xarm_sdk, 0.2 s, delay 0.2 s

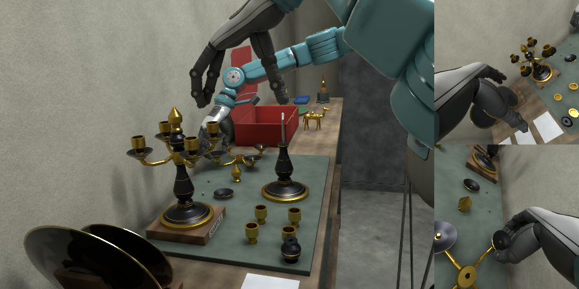R 640 -154 64, 0 0 -100, 51 86 0, 45, tips 15 15 124, 22 76 125, 4 74 125. L 418 298 312, 0 0 -100, -100 0 0, 96, tips 15 12 123, 21 -106 124, 4 -106 125. Camera 268 810 408, 34 -89 -30, -94 -33 -8
right.set_servo_cartesian([639.7, -154.0, 63.7, 179.9, 0.1, 149.1])
right.set_gripper_position(395)
right.move_thumb(15.0, 15.4, 124.2)
right.move_index(21.7, 75.6, 125.4)
right.move_middle(4.0, 74.5, 124.8)
left.set_servo_cartesian([417.6, 297.9, 312.1, -180.0, 0.0, -90.0])
left.set_gripper_position(850)
left.move_thumb(15.2, 12.0, 123.1)
left.move_index(21.2, -105.7, 124.2)
left.move_middle(4.1, -106.2, 125.3)

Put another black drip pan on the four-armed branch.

right.set_servo_cartesian([639.6, -154.3, 55.5, 179.9, 0.1, 149.1])
right.set_gripper_position(267)
right.move_thumb(15.7, 21.9, 123.5)
right.move_index(21.4, 70.2, 124.8)
right.move_middle(4.0, 73.2, 124.5)
left.set_servo_cartesian([417.5, 298.0, 312.1, -180.0, 0.0, -90.0])
